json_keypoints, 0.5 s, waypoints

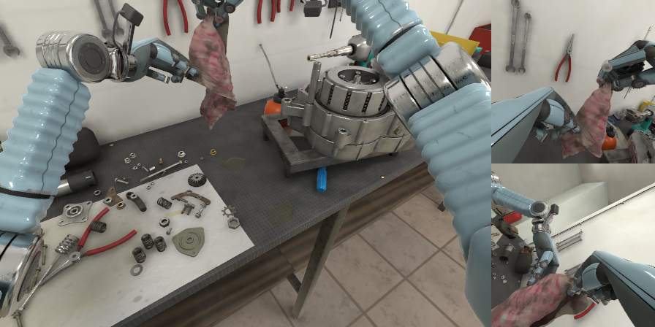R 705 -150 1236, 49 19 -85, 24 91 34, 0, tips 17 83 125, 18 95 128, 6 70 80, -10 65 58, -22 62 51. L 693 -92 1141, -9 -81 -58, -99 11 0, 0, tips 18 -82 125, 18 -97 128, 6 -71 96, -12 -68 91, -21 -61 53. Head -19 41. Camera 126 -27 1357, 71 -24 -66, -32 -95 0
{"right": {"points": [646.2, -172.9, 1338.3, 702.7, -159.0, 1232.9, 707.5, -140.8, 1239.7], "thumb": [16.8, 82.9, 125.1], "index": [18.2, 94.6, 127.6], "middle": [6.3, 70.5, 79.8], "ring": [-10.0, 64.9, 57.7], "little": [-21.8, 62.2, 51.2]}, "left": {"points": [704.3, 5.1, 1209.9, 683.1, -91.1, 1140.7, 703.0, -93.4, 1140.7], "thumb": [17.6, -82.3, 125.2], "index": [18.0, -97.3, 127.8], "middle": [5.8, -71.5, 95.6], "ring": [-12.3, -67.7, 91.0], "little": [-20.9, -61.0, 52.7]}, "head": [-0.325, 0.721]}

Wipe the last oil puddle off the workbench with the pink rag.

{"right": {"points": [657.5, -189.7, 1335.1, 712.3, -180.5, 1228.2, 721.1, -164.3, 1236.0], "thumb": [18.0, 101.6, 116.6], "index": [22.7, 70.4, 117.7], "middle": [7.5, 69.4, 76.6], "ring": [-10.3, 65.3, 57.5], "little": [-21.1, 62.2, 51.0]}, "left": {"points": [701.8, -7.8, 1241.1, 690.8, -94.5, 1158.2, 710.6, -96.7, 1160.3], "thumb": [19.4, -102.3, 116.4], "index": [22.4, -73.0, 118.5], "middle": [5.4, -78.5, 105.9], "ring": [-12.1, -78.5, 102.9], "little": [-20.7, -60.9, 52.7]}}
